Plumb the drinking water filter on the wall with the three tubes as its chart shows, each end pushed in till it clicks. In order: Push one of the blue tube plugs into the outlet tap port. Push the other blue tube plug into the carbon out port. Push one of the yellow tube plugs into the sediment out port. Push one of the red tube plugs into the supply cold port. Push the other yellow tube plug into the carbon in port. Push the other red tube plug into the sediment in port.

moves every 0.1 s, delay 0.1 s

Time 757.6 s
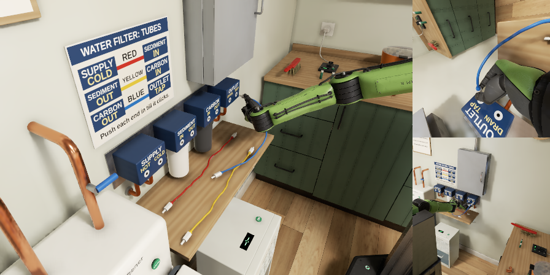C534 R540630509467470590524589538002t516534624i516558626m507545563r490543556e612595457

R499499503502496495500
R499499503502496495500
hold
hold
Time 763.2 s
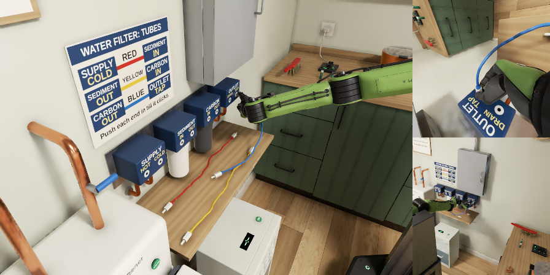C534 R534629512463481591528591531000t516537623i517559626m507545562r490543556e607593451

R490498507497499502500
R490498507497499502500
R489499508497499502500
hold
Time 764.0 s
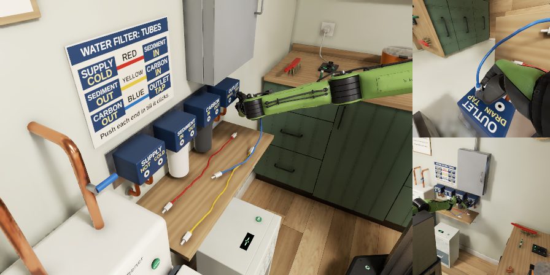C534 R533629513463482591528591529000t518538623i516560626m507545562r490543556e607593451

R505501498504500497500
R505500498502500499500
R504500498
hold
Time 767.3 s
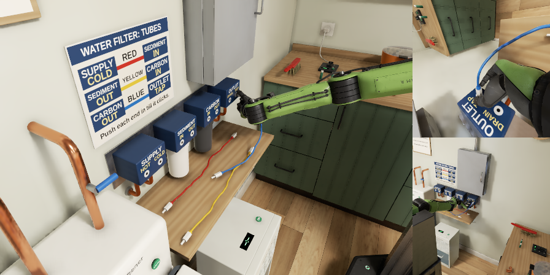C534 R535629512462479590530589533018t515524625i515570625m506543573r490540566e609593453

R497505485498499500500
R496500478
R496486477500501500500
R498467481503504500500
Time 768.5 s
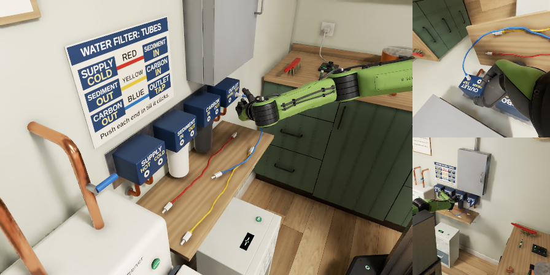C534 R533614471476478594488597520018t515524625i515570625m507543574r490540566e607592452

R500516440484489524500
R501515442482488523500
R502514444480488522500
R504514446479488520500
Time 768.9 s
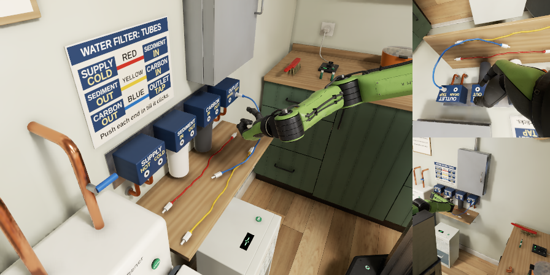C534 R533620448466492594455589491018t515524625i515570625m507543574r490540566e610597452

R505513448478487518500
R506512449477487517500
R507510451475487516500
R507509452474486514500
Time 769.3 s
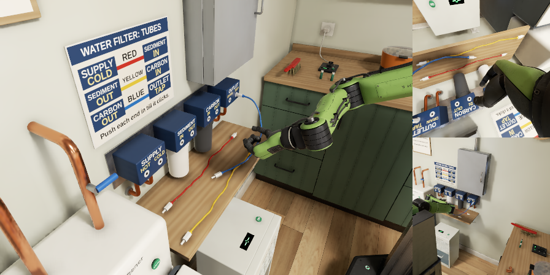C534 R535625424447514584440564452018t515524625i515570625m507543574r490540566e614599454

R508508452474486511500
R508507455474486509500
R508507459475487506500
R507506465478489504500
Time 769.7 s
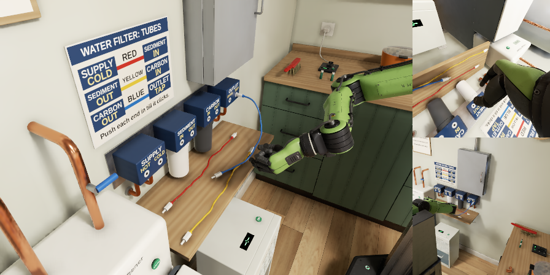C534 R538628408432531567445538426018t515524625i515570625m507543574r490540566e615597459

R506505471482491502500
R505503479487493501500
hold
R501501497
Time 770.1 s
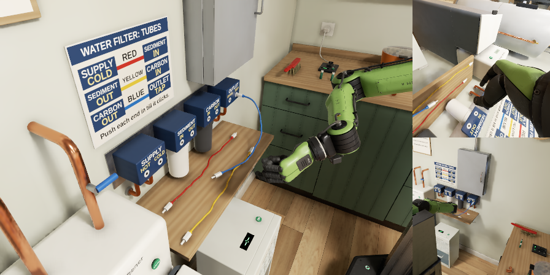C534 R540629399426541553452522415018t515524625i515570625m507543574r490540566e616595460

hold
hold
Rt500499500i500501500
Rt500492501i500509501
Rt500480501i500522501
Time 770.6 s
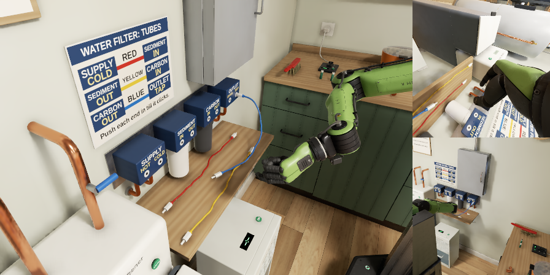C534 R540630399426541553452522415021t515522625i515573626m507543574r490540566e616595460

Rt500471500i500529499
Rt500473497i500525497
Rt500483497
hold
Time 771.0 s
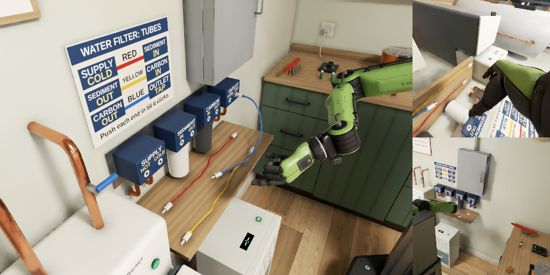C534 R540630399426541553452522415068t515491624i515605624m506543574r490540566e616595460

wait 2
R500498500
R500493500e500493500
R500484500e500485500
R500476499e500477500
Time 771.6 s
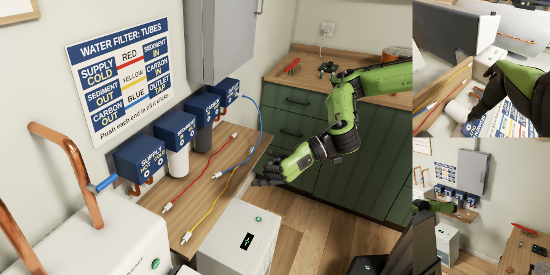C534 R539628399426541553452522415072t515488623i515606624m506543574r490540566e616592460

R500471499e498473501
R500472500e498473501
R500474500e499474501
R500476500e500476500
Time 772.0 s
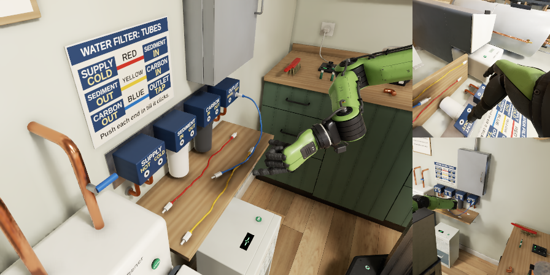C534 R540615399425540553452522415072t515488623i515606624m506543574r490540566e615581460

R500479500e501478500
R500485500e502484499
hold
hold
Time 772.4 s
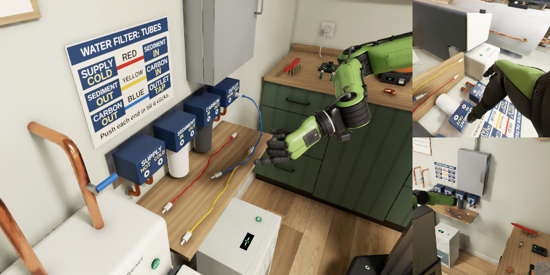C534 R540609399426541553452522415072t515488623i515606624m506543574r490540566e616575460

hold
hold
hold
B501500498
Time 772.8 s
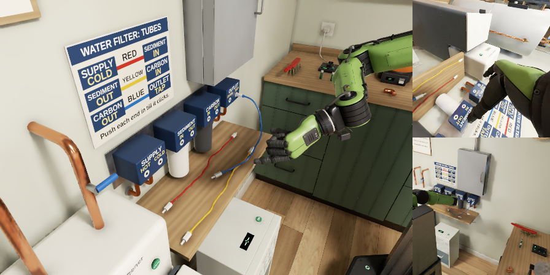C534 R539609399426541553452522415072t515488623i515606624m506543574r490540566e616575460

B508500490
B519500476
R499501499 B531499456
R497502499 B541497437
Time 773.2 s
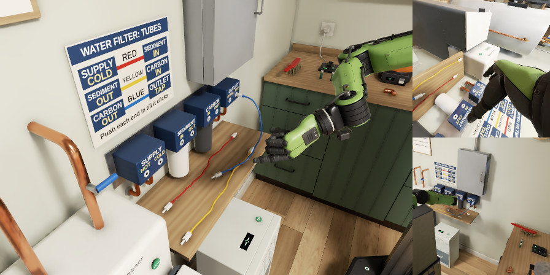C534 R537609400427541555450522416072t515488623i515606624m506543574r490540566e614575459

B550496425
R500501502 B557495419
B560494415
B560493415
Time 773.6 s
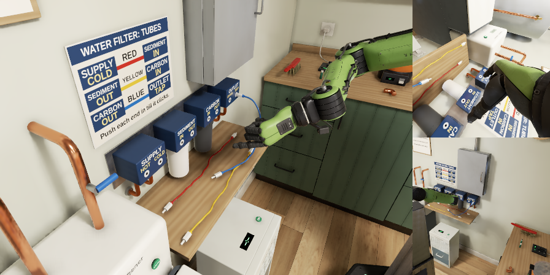C534 R526609420439541568435522428072t515488623i515606624m506543574r490540566e614574464

B559494420
B554494430
B547495440
B537496453
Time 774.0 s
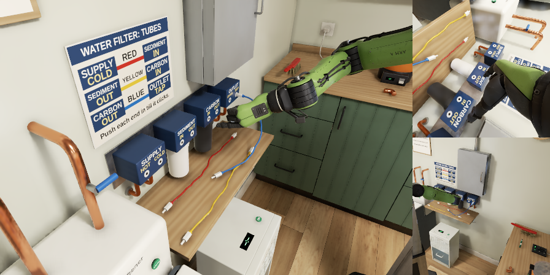C534 R520610444455541580420523444072t515488623i515606624m506543574r490540566e615574468

R501498500 B525497471
B513497487
R501498498
hold
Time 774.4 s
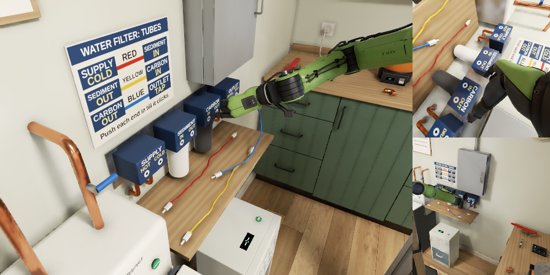C534 R517610453462541583416523450072t515488623i515606624m506543574r490540566e614575468

hold
hold
hold
R499504499496503501500t500510502i500495502 B500500500
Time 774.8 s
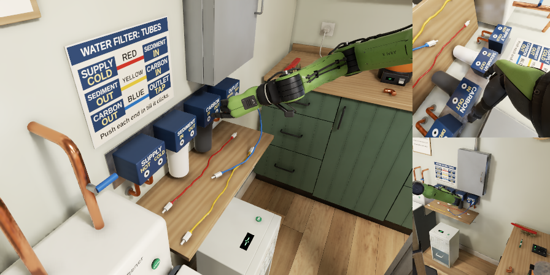C534 R517609452461541583416522450072t515488623i515606624m506543574r490540566e614575468

R499508499491505503500t500516501i500488502
R499512498486508505500t500515499
R499515498483511506500t500510494i500488496
R498519497479513507500t500510488i500490491
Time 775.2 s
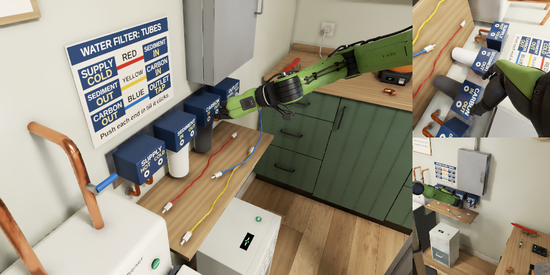C534 R517613452466551579412512455049t515504623i515594626m506543574r490540566e614579466

R497522497477515507500t501510484i501487483
R497523497476516508500t501510488i501489486
R497524497476517508500t501512494i501490492
R497524498476517508500t501510498i501490498
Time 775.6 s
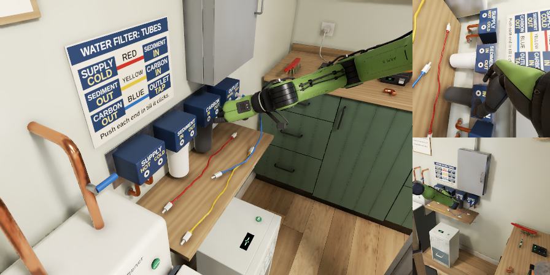C534 R516623450476572565404490475027t516517607i516577608m506543574r490540566e615586462

R497525497476517508500t501504499i501495500
R498525497476518508500i500496500
R498525497476518508500
R498525497476518508500
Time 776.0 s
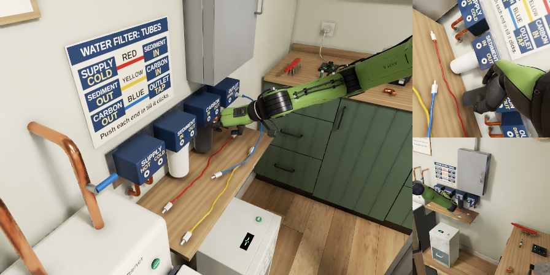C534 R515634448481589542403476506017t517524606i517569608m506543574r490540566e616592457

R498525497477518508500i500498499
R498526497477519508500t500504499i501495498m500500498r500500499
R498527497477519508500t499501500i500499500m500501500r500500501
R498528497477519508500t500504499i500498499m500500499r500500499
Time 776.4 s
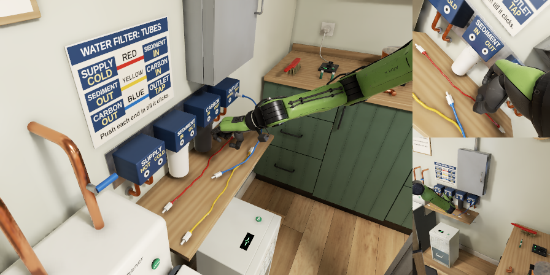C534 R514646446479596515412474539014t517525606i518565607m507543573r490540565e617597452

R498527498477519508500t500500501i499503501m500500501r500500501
R499526498478519507500
R499524498479518507500
R499522498482516506500i500501500
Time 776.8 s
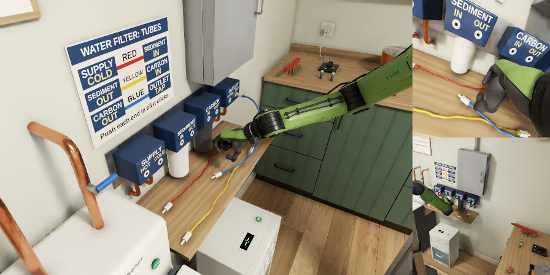C534 R513657444470595491429484568015t517526606i517568608m507543574r490540566e617601447

R499522499484514505500
R499521500488510503500
R499519500492507502500
R499512500
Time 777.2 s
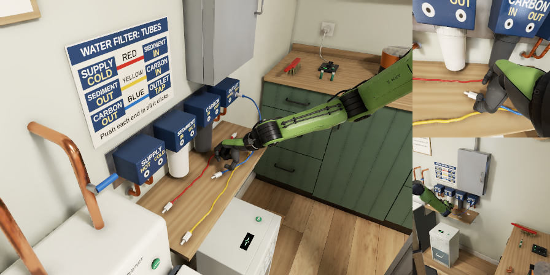C534 R513666443461589478443496582015t517526607i517568607m507543574r490540566e617605443

R500504500499501500500
hold
hold
hold
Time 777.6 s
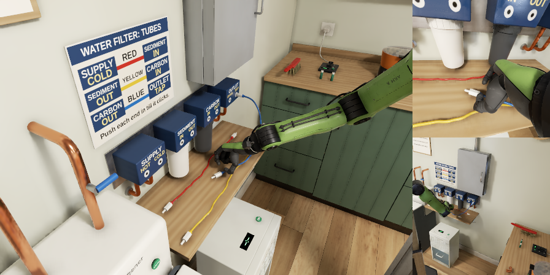C534 R512668443461589476444497583015t517526607i517568607m507543574r490540566e616605442

hold
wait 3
R499506501t500502500i500499500
R499512501499500499500t501506498i501495498m500500498r500500498
R499516500t500502499i500498499m499500500r500500499
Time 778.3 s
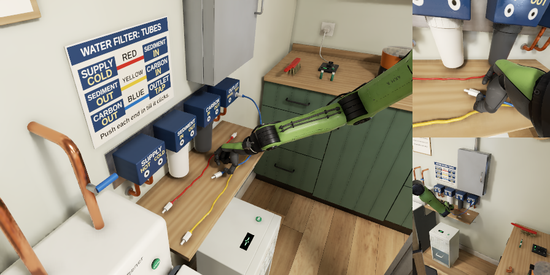C534 R512670443461589476444498583012t517528606i517567607m507543573r490540566e616606441

R500516500499499499500t501506498i501495498m500500498r500500498
R500513500t500499501i500499501m500500501r500500501
R501509500t500503499i500495499m500500499r500500499
R501505500t499497501i499502502m500500502r500500501
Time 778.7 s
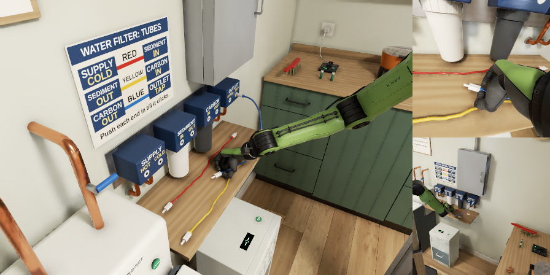C534 R512675443462589474443499582006t518531605i518562606m506543573r490540565e614607438

R501503500r500500501
Rt499496502
Rt499495502i500501500
hold
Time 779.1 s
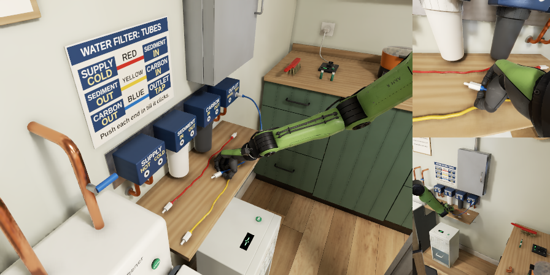C534 R512676442462589474443500582008t518531605i517565608m506543574r490540566e614607438

Rt499502501i500495500
hold
Ri500495500
Rt500502501i501495500
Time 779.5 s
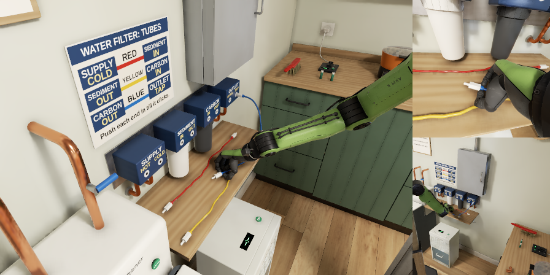C534 R513676442462589474443500582004t518533606i518561608m506543574r490540566e614607438

Ri501495500
Rt499500500i500499499
Rt500504498i501496498m500500499r500500499
Rt500505497i501495497m500500497r500500498
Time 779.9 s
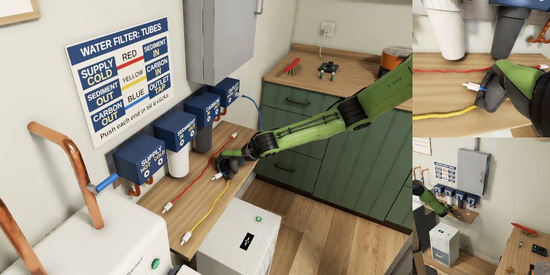C534 R512676442462589474443500582003t518533606i519557607m506543574r490540566e614607438

Rt500506498r500500497
Rt499506497i500495498m500500497
Rt499507497r500501498
Rt500508497i501495498m500500498r500501498
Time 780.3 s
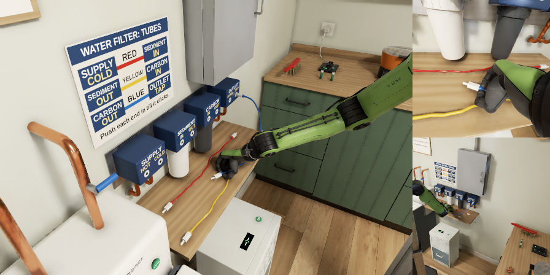C534 R512676442462589474443500582000t519534606i519555607m506543570r490540563e614607438

R499501503500500500500t499509496i501494497
R499498503t500510496i502493497m500500498
R500493503501501500500t500510495i502492496r500500499
R500486504501502500500t500511495
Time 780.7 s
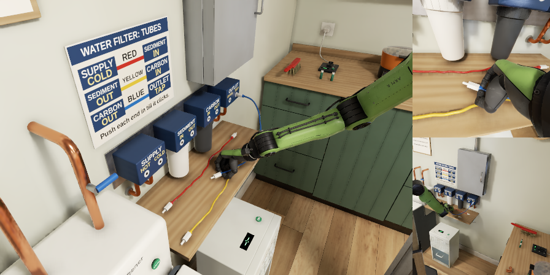C534 R512675443462589475443499582000t518535607i520555607m506543568r490541561e614607438

R500480504501503500500t500511494i500491495m500501499r500501498
R501476505501505500500t501509496i500492496m500500497r500501497
R502474506501509499500m500500497
R504475508501512497500m500500497r500501497
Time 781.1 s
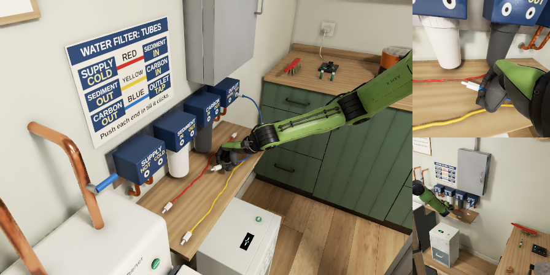C534 R513666445461590479450499587000t517536606i520554607m506544566r490542558e616604443

R505476511501514497500t502510495i501491495m500501498
R506478512501515497500t502513493i501489493m500501498
R508479513501516496500t501512494i500489494
R509480513502517496500t502510495i500491495
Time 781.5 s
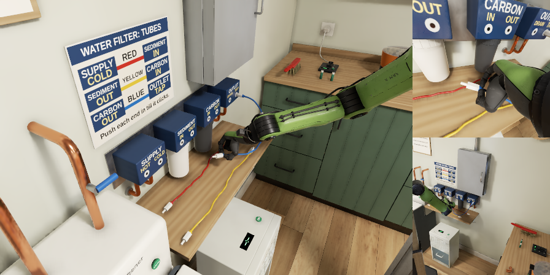C534 R515657450462592488469499595000t517537606i520554608m506545563r490543556e614601446

R509481513502517497500t502512493i502489493
R509482513502516497500t503515491i502487491
R509483513502516497500t502517490i502485490
R510484514502517497500t503517490
